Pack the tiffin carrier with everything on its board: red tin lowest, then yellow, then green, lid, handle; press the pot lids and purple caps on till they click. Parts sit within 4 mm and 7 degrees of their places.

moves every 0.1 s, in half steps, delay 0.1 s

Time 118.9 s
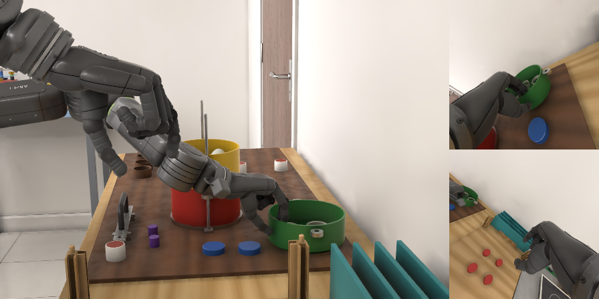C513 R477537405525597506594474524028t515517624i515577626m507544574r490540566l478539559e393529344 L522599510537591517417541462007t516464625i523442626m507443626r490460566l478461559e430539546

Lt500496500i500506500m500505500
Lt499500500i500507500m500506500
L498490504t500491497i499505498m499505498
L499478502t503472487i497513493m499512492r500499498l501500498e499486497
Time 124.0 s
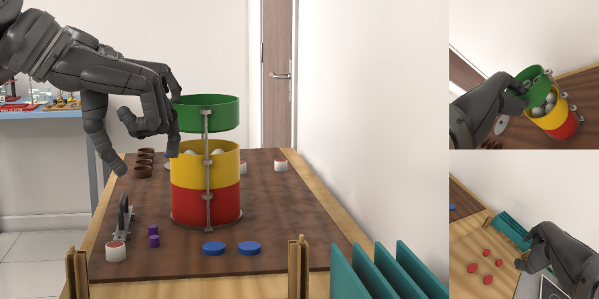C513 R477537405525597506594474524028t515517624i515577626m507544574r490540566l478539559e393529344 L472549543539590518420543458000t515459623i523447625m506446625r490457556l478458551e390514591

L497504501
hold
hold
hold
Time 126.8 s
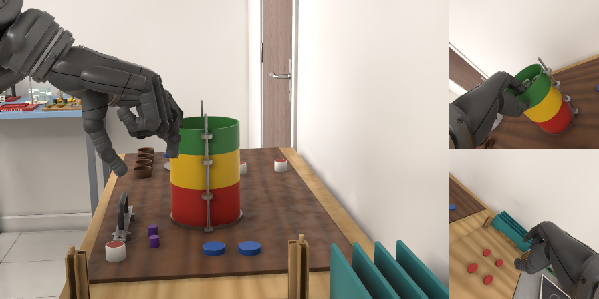C513 R478537405525597506594474524028t515517624i515577626m507544574r490540566l478539559e393529344 L472561543539590518420543457007t515464623i523442625m507442625r490457556l478458551e392518592

Lt500517501i500483500m500484500r500502506l500502503
Lt500517501i500483501m500484501r500501503l501502505
Lr500500502l501501503
Lr500500502l500500503
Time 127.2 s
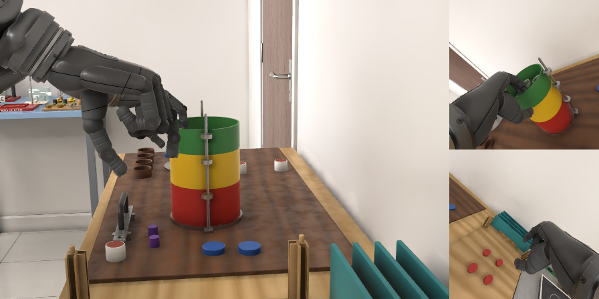C513 R477537405525597506594474524028t515517624i515577626m507544574r490540566l478539559e393529344 L472561543539590518420543457046t515483624i523422626m507423625r490460561l478460556e392518592

Ll500500502
Lr500500502
Lr500500502l501500501
Lr500500502l501500501
Lr500500502
Ll500501501
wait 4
L496490500
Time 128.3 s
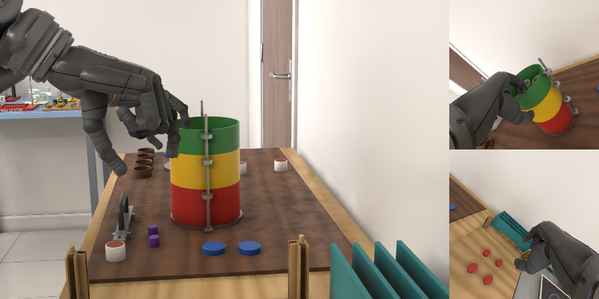C513 R477537405525597506594474524028t515517624i515577626m507544574r490540566l478539559e393529344 L472561543539590518421543457049t515486624i523421626m507421626r490460566l479461560e392518592

L488474496
L478458486499500502500
L465450468497498505500
L455450447495496509500
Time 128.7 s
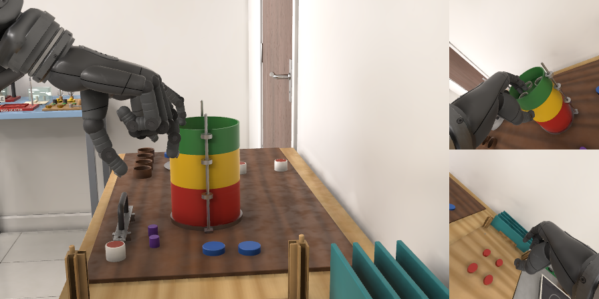C513 R477537405525597506594474524028t515517624i515577626m507544574r490540566l478539559e393529344 L467553539537591517420541456049t515486624i523421626m507421626r490460566l479461560e392515591

L456460425493496512500e525448452
L472486415491496518500e541454440
L508528425489494521500e558480438
L541566440489494521500e569510441
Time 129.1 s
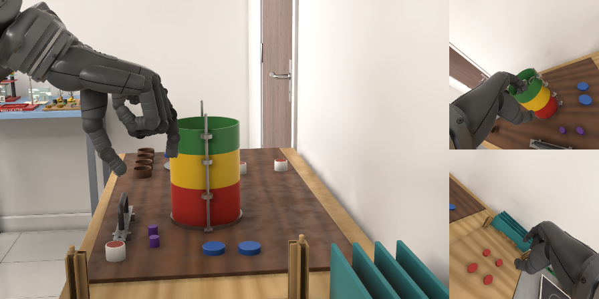C513 R477537405525597506594474524028t515517624i515577626m507544574r490540566l478539559e393529344 L464554523525596512417527451049t515486624i523421626m507421626r490460566l479461560e399507580

L560584455489494517500e568528448
L564586464490494515500e564538452
L563586466491496513500e558540454
L563586466491496513500
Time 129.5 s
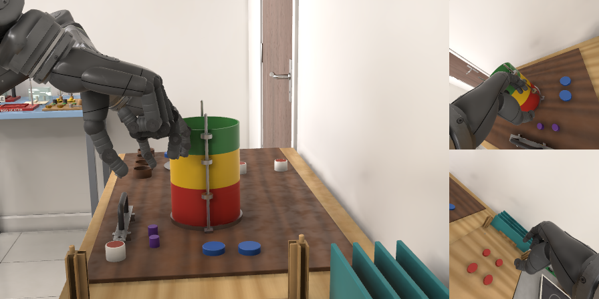C513 R478537405525597506594474524028t515517624i515577626m507544574r490540566l478539559e393529344 L475570515514599507417516447049t515486624i523421626m507421626r490460566l479461560e413514569

L563586466491496513500
L564588468493496514500
L564588468493496514500
L554580474492496511500e538552450
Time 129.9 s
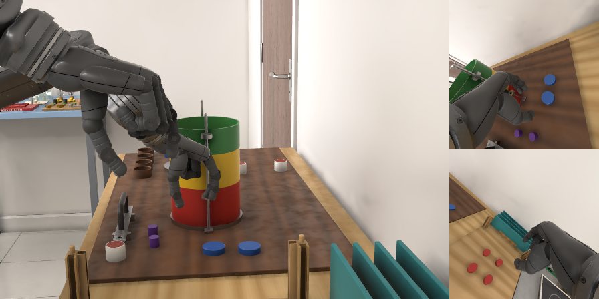C513 R478537405525597506594474524028t515517624i515577626m507544574r490540566l478539559e393529344 L488589508503600502418504443049t515486624i523421626m507421626r490460566l479461560e424525558

L533560484495498506500
L517538493
L505518498
L500508500
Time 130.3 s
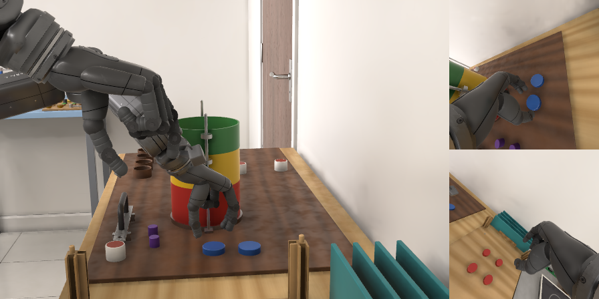C513 R477537405525597506594474524028t515517624i515577626m507544574r490540566l478539559e393529344 L493598505500600500418500443049t515486624i523421626m507421626r490460566l479461560e427531553

hold
hold
hold
hold
L498512504
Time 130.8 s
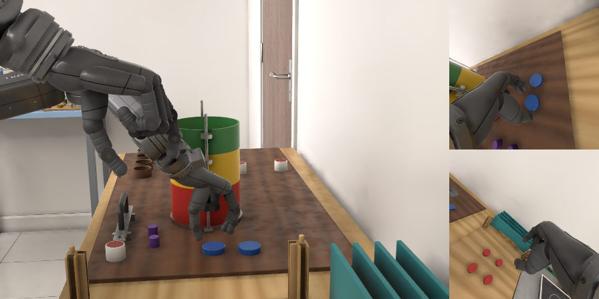C513 R477537405525597506594474524028t515517624i515577626m507544574r490540566l478539559e393529344 L494599505500600500418500443049t515486624i523421626m507421626r490460566l479461560e427531553

L498528504
L498536504
L499532502
L499520502
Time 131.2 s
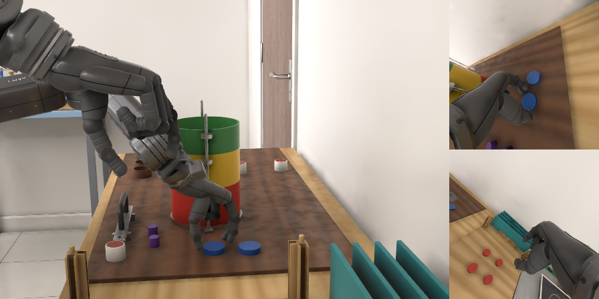C513 R478537405525597506594474524028t515517624i515577626m507544574r490540566l478539559e393529344 L494605505500600500418500443049t515486624i523421626m507421626r490460566l479461560e428535553

hold
hold
Lt500497500i500503500m500503500
Lt500495500i500505500m500505500
Lt500495500i500505500m500505500
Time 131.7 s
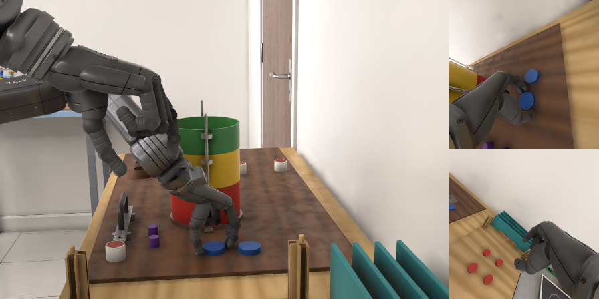C513 R477537405525597506594474524028t515517624i515577626m507544574r490540566l478539559e393529344 L494606505500600500418500443045t515484625i523423626m507424625r490460566l479461560e428536553

Lt500495500i500506500m500505500
Lt500495500i500506500m500505500
Lt500501500i500506500m500501500
Lt500496499i500502499m500502499
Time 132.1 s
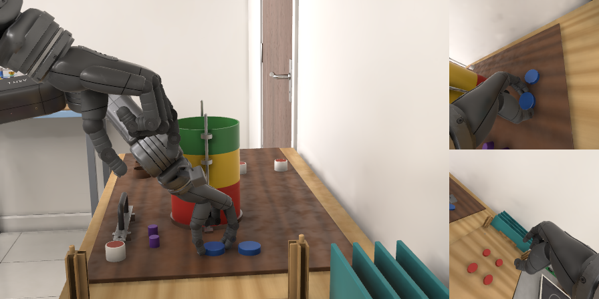C513 R477537405525597506594474524028t515517624i515577626m507544574r490540566l478539559e393529344 L494606505500600500418500443039t515482625i524428626m507427626r490460566l479461560e428536553

Lt501488497i500504498m500505498r500500498l500499498
Lt501482497i499505499m499507498r500500497l501500497
Lt501487498i499505499m499505499l501499497
L496496503i499506499m500506498r500500497l501499497
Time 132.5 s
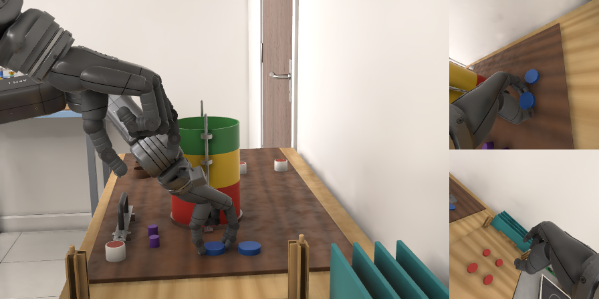C513 R477537405525597506594474524028t515517624i515577626m507544574r490540566l478539559e393529344 L494606505500600500418500443036t515479624i524428625m506428625r490460563l479461557e428536553

L490486502i499507499m500507498r500500497
L482474500t501488498l500500498e495482506
L457468496t501487498r500500497l500500498e491474513
L429472492l500500498e485472524
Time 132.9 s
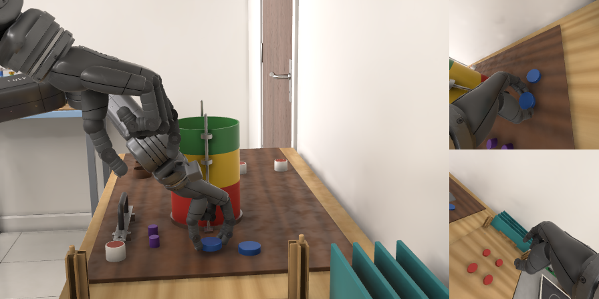C513 R478537405525597506594474524028t515517624i515577626m507544574r490540566l478539559e393529344 L490602505500600500418500443036t515480624i523428626m506428625r490460560l479460554e427532555

L408474490t501486497r500499497l500499498e483474527
L402474489t501484497i499508498m500508498l500499498e484472521
L398476487t501483496i499509498e485470515
L397476489499502502500r499499499l500499499
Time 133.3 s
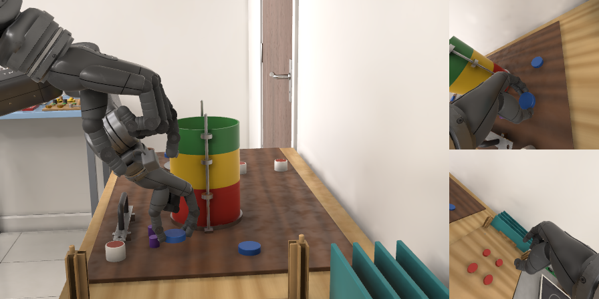C513 R477537405525597506594474524028t515517624i515577626m507544574r490540566l478539559e393529344 L468597502501600500418501443036t515480624i523429625m506428625r490459557l479459552e423527559

L397476489
L404480490
L423486491r500499499
L446494494e499488493
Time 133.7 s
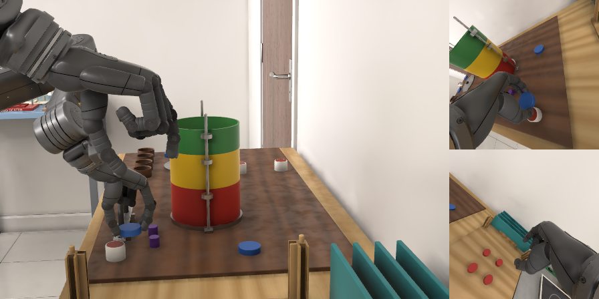C513 R477537405525597506594474524028t515517624i515577626m507544574r490540566l478539559e393529344 L450594500500600499418500443036t515479624i524429625m506428625r490458556l478458551e422523561

L472504497
L489508499
L497506501
hold
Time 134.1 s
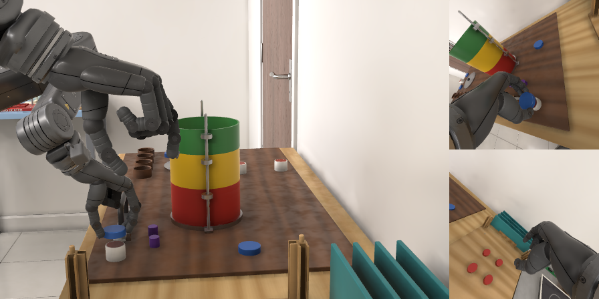C513 R478537405525597506594474524028t515517624i515577626m507544574r490540566l478539559e393529344 L448595499500600500418500443036t515479624i524429625m506428625r490458556l478458551e422523560

hold
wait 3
L499500502
hold
hold
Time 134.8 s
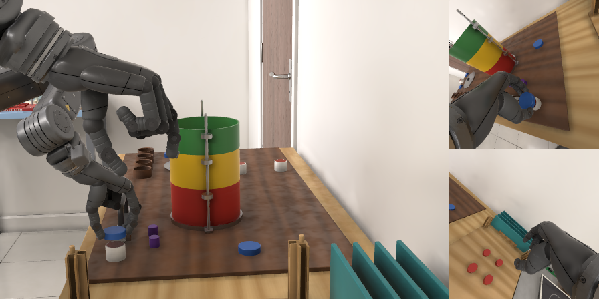C513 R477537405525597506594474524028t515517624i515577626m507544574r490540566l478539559e393529344 L449595499500600500418500443036t515479624i524429625m506428625r490458556l478458551e422523560

hold
L499506502503500499500
L497516501505500498500
L498520499504500500500
L498518499503500499500
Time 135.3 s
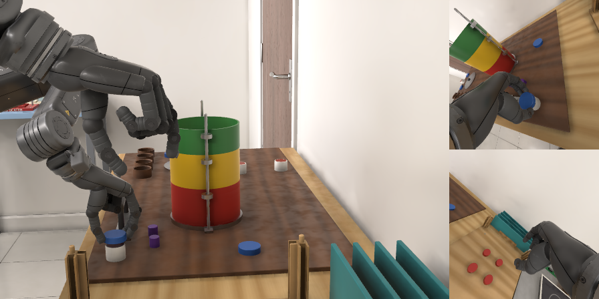C513 R477537405525597506594474524028t515517624i515577626m507544574r490540566l478539559e393529344 L449599499500600502418501443036t515479624i524429625m506428625r490458556l478458551e423525558

L499514502
L496512503
L497506501
L497502501t500483496
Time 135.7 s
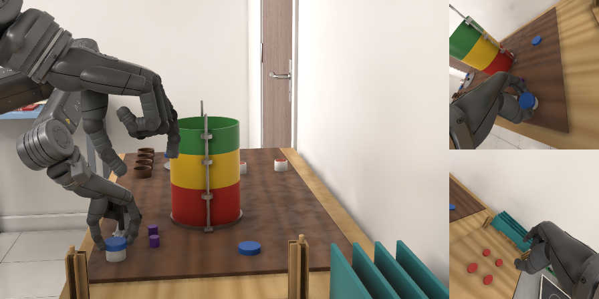C513 R477537405525597506594474524028t515517624i515577626m507544574r490540566l478539559e393529344 L448601499500600503418502443036t515479624i524429625m506428625r490458556l478458551e424526558

L499500502
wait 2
Lt501487498i499506499m500506498
Lt500496500i500502500m500502500
Lt500501500i500499500m500499500
Lt500501500i500499500m500499500
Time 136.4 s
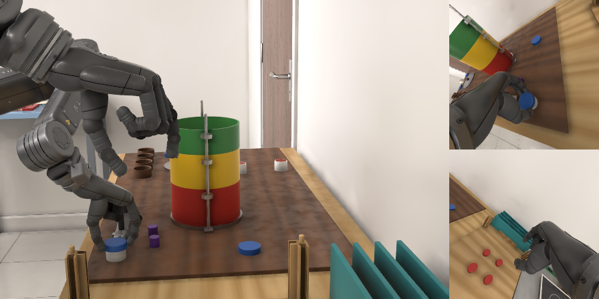C513 R477537405525597506594474524028t515517624i515577626m507544574r490540566l478539559e393529344 L449601499500600503418502443040t514482624i524427626m506426626r490458556l478458551e424526558

Lt500501500i500498500m500498500
Lt500502500i500497500m500498500
Lt500505500i500493500m500494500r500501501l500501501
Lm500495500r500503503l500500503
Lt501503500r500502506l500501504
Li500499500
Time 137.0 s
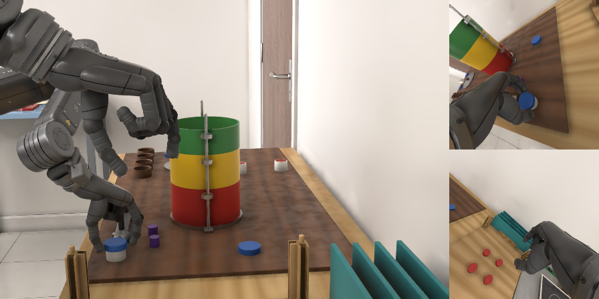C513 R477537405525597506594474524028t515517624i515577626m507544574r490540566l478539559e393529344 L449601499500600503418502443050t514486624i524421626m506421626r490460558l478459553e424527558

L499494502t501500500r500500503l501502504
L499484502r500500502
L500472504r500500502l501501503
L512472515497500501500r500500502l500500502
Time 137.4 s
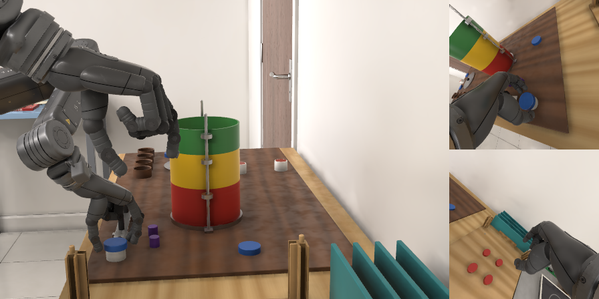C513 R477537405525597506594474524028t515517624i515577626m507544574r490540566l478539559e393529344 L449599499500600503418502443051t515486624i524420626m506420626r490460563l479461557e423525558

L526482527r500500502
L533490531497500501500r500500502l500500501
L527496526497500501500
L514502516e492496516
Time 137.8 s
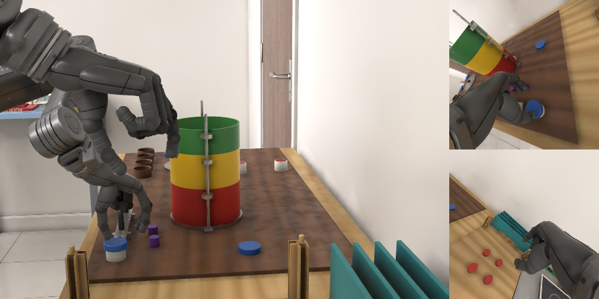C513 R477537405525597506594474524028t515517624i515577626m507544574r490540566l478539559e393529344 L454596504500600501418500443051t515486624i524420626m506420626r490460566l478461559e421525564

L503506506498500499500e497498505
L499506502
L497508501
L499510502
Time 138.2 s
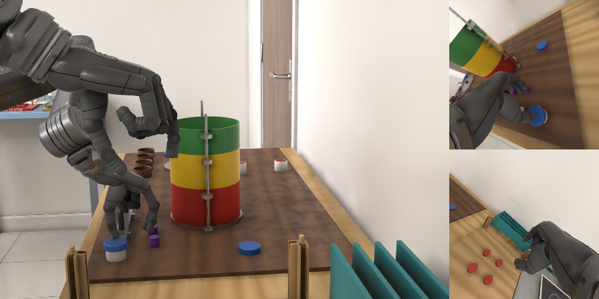C513 R477537405525597506594474524028t515517624i515577626m507544574r490540566l478539559e393529344 L455598505500600500418500443051t515486624i524420626m506420626r490460566l479461559e420525565

L499514502
L496520503t500499500
L496528503
L498532504
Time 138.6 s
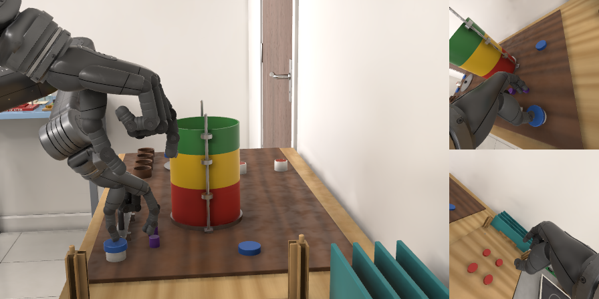C513 R477537405525597506594474524028t515517624i515577626m507544574r490540566l478539559e393529344 L456599505500600499418499443051t514487624i524420626m506420626r490460566l479461559e420526565

L497538505
L495540504t502498501
hold
Lt503497502
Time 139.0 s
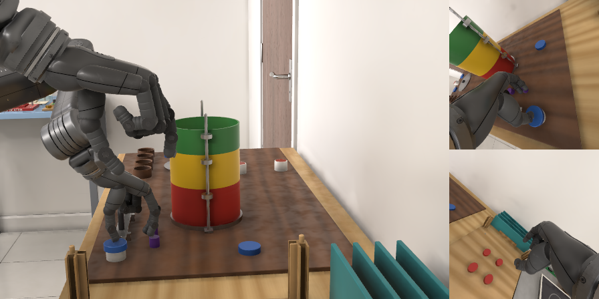C513 R477537405525597506594474524028t515517624i515577626m507544574r490540566l478539559e393529344 L456599505499600497417497444051t513487623i524420626m506420626r490460566l479461559e420527566

Lt504497502
hold
L495532506
L495520504t505497502
L495506504
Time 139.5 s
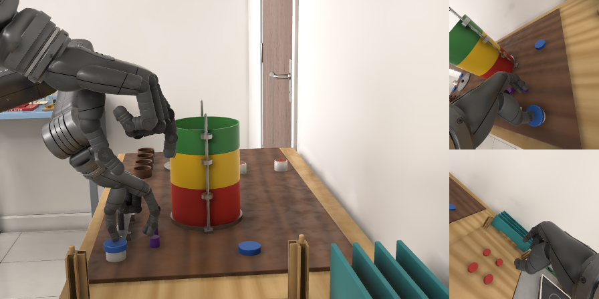C513 R477537405525597506594474524028t515517624i515577626m507544574r490540566l478539559e393529344 L455599505498600497417497444050t514486624i524420626m506420626r490460566l479461559e420527566

L496494503
L492486498
L483484489e504480480
L470492480t498501499e509488475
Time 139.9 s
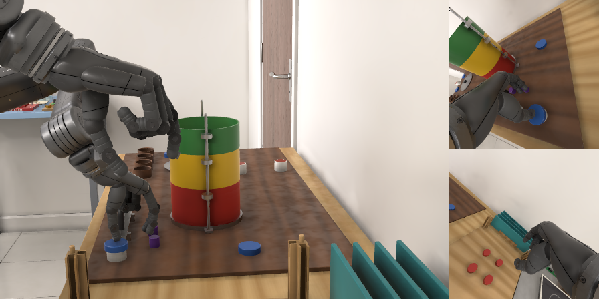C513 R478537405525597506594474524028t515517624i515577626m507544574r490540566l478539559e393529344 L455597505499600499418499443048t518484626i524420626m506420626r490460566l479461559e420525565

L460502472t497502499e514498469
L464516474e517508468
L482526486
L495524497
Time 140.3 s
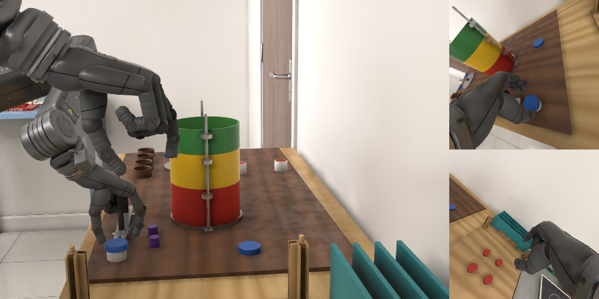C513 R477537405525597506594474524028t515517624i515577626m507544574r490540566l478539559e393529344 L448599499500600500417500444050t515485625i524420626m506420626r490460566l479461559e423526559

L498512504
hold
hold
hold
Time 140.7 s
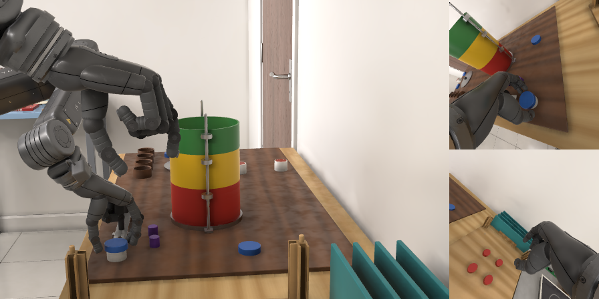C513 R477537405525597506594474524028t515517624i515577626m507544574r490540566l478539559e393529344 L448601499500600500418500443050t515485625i524420626m506420626r490460566l479461559e424527559

Lt500497500i500503500m500503500
Lt500495500i500505500m500505500
Lt500494500i500505500m500505500
Lt500495500i500506500m500506500
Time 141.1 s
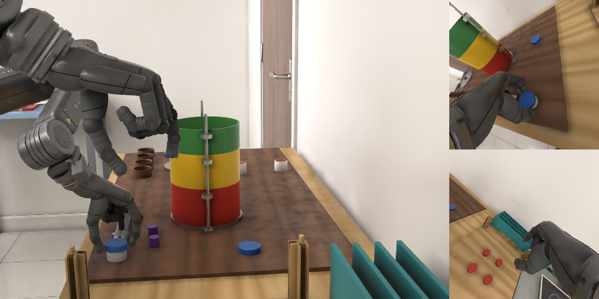C513 R477537405525597506594474524028t515517624i515577626m507544574r490540566l478539559e393529344 L448601499500600500418500443041t515481625i524425626m506425626r490460566l479461559e424527559

Lt500495500i500506500m500506500
Lt500500499i500501500m500503500
Lt500492498i499503499m500502499r500500499
Lt501485497i499506499m500504498r500500497l500500497
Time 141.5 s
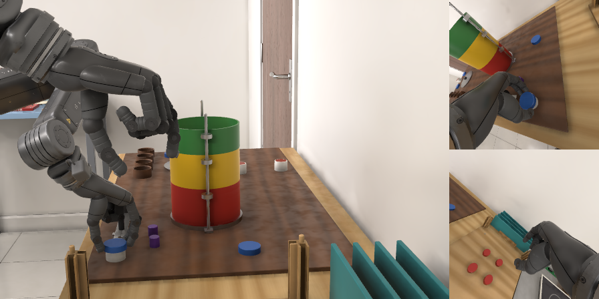C513 R477537405525597506594474524028t515517624i515577626m507544574r490540566l478539559e393529344 L448601499500600500418500443038t515481624i524427626m506428626r490460566l479461559e424527559

L499496502t501480496i499508498m500507497l501500497
L498482504i499509498m500508497r500500497
L500464509i499510498m500509497r500500497l501499498
L505440521t502482496l501500498
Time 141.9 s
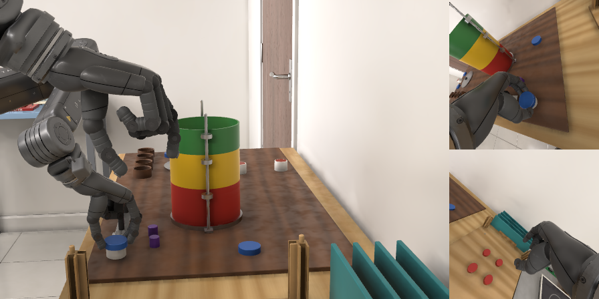C513 R478537405525597506594474524028t515517624i515577626m507544574r490540566l478539559e393529344 L449598500500600500417500444036t515479624i524427625m506428625r490460562l479460556e423525560

L509422534500498500500m500508498r500500497l500500498
L512408545r500500497l500500498e456454545
L514402550500498500500e451454546
L514400550500498500500r500499498l500499498e451460542
